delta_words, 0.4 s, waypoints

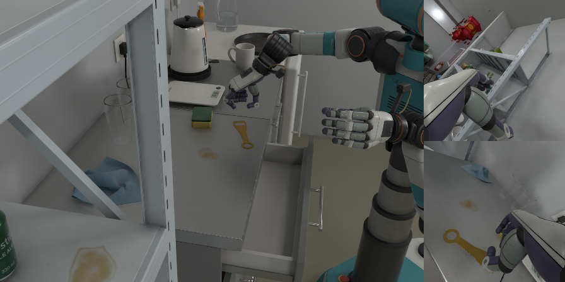R 97 679 1299, 0 100 0, -99 0 -13, 16, tips 17 23 104, 17 72 105, 6 36 87, -9 31 78, -18 33 70. L 239 442 826, -97 -4 25, 22 37 90, 93, tips 15 10 122, 21 -103 119, 4 -105 123, -13 -106 119, -28 -101 98. Camera 1635, 0 52 85, 100 -1 0

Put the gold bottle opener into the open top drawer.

R right 9 down 52 near 1 tipaway 0t500500500i500500500m500500500r500500500l500500500 L near 1
